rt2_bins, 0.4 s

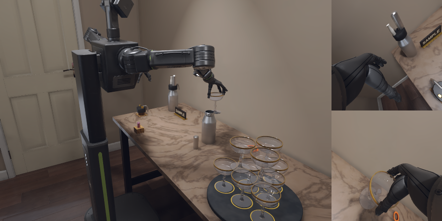R 581 -177 246, 7 0 -100, 100 -3 7, 81, tips 5 -12 102, 20 90 104, 2 88 104, -13 83 102, -24 97 79. L 390 415 232, 0 0 -100, -100 0 0, 81, tips 13 10 103, 18 -89 104, 3 -90 105, -11 -90 102, -24 -88 86. Base. Camera -339 -1248 675, 45 82 -35, 87 -49 -2

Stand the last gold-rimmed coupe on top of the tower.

0 125 63 166 129 128 97 23 128 128 128 128 128 128 128 128 128 128 128 128 128 128 128 128 128 128 128 128 128 0 128 128 128 128 128 128 128 128 128 128 128 128 128 128 128 128 128 128
